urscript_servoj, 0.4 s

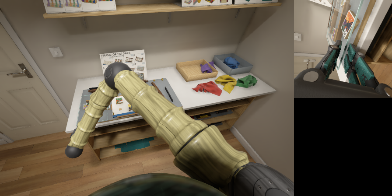R joints 93 -10 40 92 30 87 -127, 772 160 893, 92 -17 -34, -34 5 -94, 18. Torso joints 799. Base. Head -24 44. Camera 126 -34 1651, 66 -29 -70, -41 -91 0
servoj([1.6210, -0.1759, 0.6961, 1.6144, 0.5218, 1.5181, -2.2125])
rq_move(213)
set_torso([0.799])
set_base([0.000, 0.000, 0.0000])
set_head([-0.4180, 0.7712])

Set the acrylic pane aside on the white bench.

servoj([1.6391, -0.1844, 0.7078, 1.6574, 0.5386, 1.5618, -2.1963])
rq_move(225)
set_base([0.000, 0.000, 0.0003])
set_head([-0.4157, 0.7712])
